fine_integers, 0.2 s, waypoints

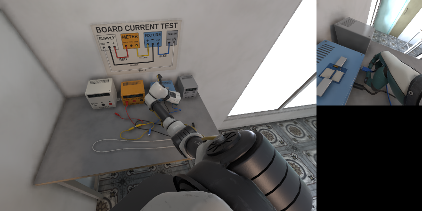R 462 -523 28, 27 -19 -94, -56 -83 0, 2, tips 18 34 106, 20 57 108, 7 45 63, -10 43 56, -22 42 51. Base. Head -40 49. Camera 53 -55 685, 50 -42 -75, -64 -77 0
46203,-52307,2781,28682,-8773,4904,223,1805,3385,10609,1951,5741,10797,678,4475,6279,-1001,4333,5577,-2180,4168,5110,0,0,0,-6988,8485

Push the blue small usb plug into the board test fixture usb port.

46557,-52511,2805,28674,-8767,4929,34,1871,4091,10294,2052,4933,10310,679,4477,6271,-1013,4361,5554,-2112,4091,5184,-7,-7,2,-6979,8487
